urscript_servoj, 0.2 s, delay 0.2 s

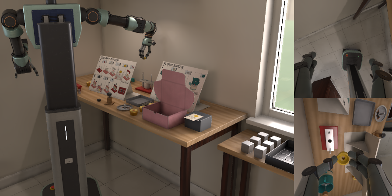R joints 0 76 61 90 -92 -149, 354 -669 284, -4 25 -97, -50 84 23, 25, tips 0 -22 145, 12 20 146, -12 21 146. L joints 13 -5 101 -5 -114 89, 471 211 189, 0 0 -100, 0 -100 0, 126, tips 0 75 145, 12 -74 147, -12 -74 147. Torso joints 930. Base. Camera -2021 75 796, 90 -29 -32, -31 -95 -1
servoj([0.0052, 1.3332, 1.0559, 1.5623, -1.6121, -2.6059]) # right
rq_move(204) # right
set_thumb([0.000, -0.022, 0.145]) # right
set_index([0.012, 0.020, 0.146]) # right
set_middle([-0.012, 0.021, 0.146]) # right
servoj([0.2199, -0.0871, 1.7646, -0.0924, -1.9837, 1.5528]) # left
rq_move(0) # left
set_thumb([0.000, 0.075, 0.145]) # left
set_index([0.012, -0.074, 0.147]) # left
set_middle([-0.012, -0.074, 0.147]) # left
set_torso([0.930])
set_base([0.000, 0.000, 0.0000])

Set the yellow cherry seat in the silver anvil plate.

servoj([0.0515, 1.1513, 1.0116, 1.2318, -1.4378, -2.5537]) # right
rq_move(234) # right
set_thumb([0.000, -0.010, 0.141]) # right
set_index([0.012, 0.011, 0.143]) # right
set_middle([-0.012, 0.011, 0.143]) # right
servoj([0.2195, -0.0865, 1.7647, -0.0915, -1.9836, 1.5530]) # left
